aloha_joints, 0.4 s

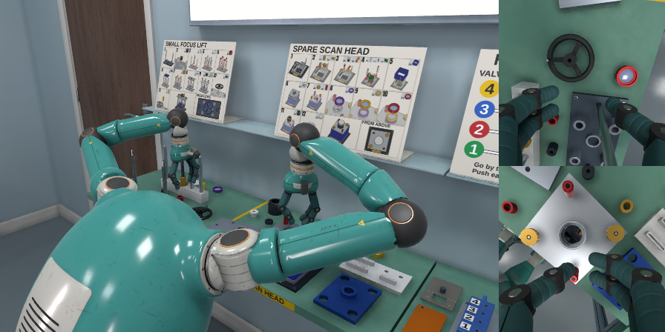R joints 131 88 -54 128 -57 102 -57, 375 -198 179, 8 8 -99, 71 -70 0, 15, tips 0 -16 145, 12 16 147, -12 16 146. L joints 124 103 -63 122 -66 100 -125, 417 314 136, 5 -1 -100, -100 -6 -5, 52, tips 0 35 145, 12 -33 147, -12 -34 147. Torso joints 279. Base. Camera -390 -673 651, 72 61 -34, 65 -76 0
[2.171, 1.803, -1.104, 2.134, -1.155, 1.745, -2.182, 0.41, 0.000, 0.035, 0.145, 0.012, -0.033, 0.147, -0.012, -0.034, 0.147, 2.294, 1.529, -0.942, 2.237, -0.999, 1.777, -1.002, 0.12, 0.000, -0.016, 0.145, 0.012, 0.016, 0.147, -0.012, 0.016, 0.146, 0.279, 0.000, 0.000, 0.000]

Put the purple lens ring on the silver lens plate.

[2.050, 1.661, -1.143, 2.020, -1.440, 1.559, -2.055, 0.46, 0.000, 0.038, 0.145, 0.012, -0.037, 0.146, -0.012, -0.037, 0.147, 2.119, 1.875, -0.907, 2.203, -1.013, 1.821, -1.399, 0.12, 0.000, -0.016, 0.145, 0.012, 0.016, 0.147, -0.012, 0.016, 0.146, 0.279, 0.000, 0.000, 0.000]
